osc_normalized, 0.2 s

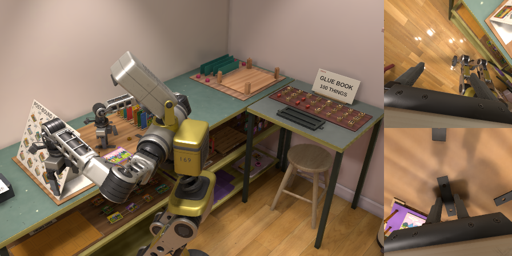R 474 -243 24, 0 0 -100, 26 -97 0, 29. L 271 378 329, 0 0 -100, 0 -100 0, 110. Base. Camera -422 1243 1185, 23 -81 -54, -96 -27 -1

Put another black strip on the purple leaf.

[0.003, -0.001, -0.008, 0.000, 0.000, 0.000, 0.47, 0.000, 0.000, 0.000, 0.000, 0.000, 0.000, -1.00, 0.000, 0.000, 0.000]
